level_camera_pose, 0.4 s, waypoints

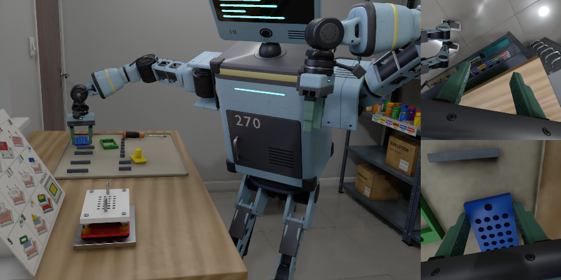R -531 474 1623, 1 100 1, -94 1 -35, 59. L 250 197 894, 0 100 -1, -53 -1 -85, 56. Base. Camera 491, 1 26 96, 100 -5 0
R367618656501600501406501465059 L562549474500600499447499415056 B500500500

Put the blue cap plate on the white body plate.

R370610650501600501406501465049
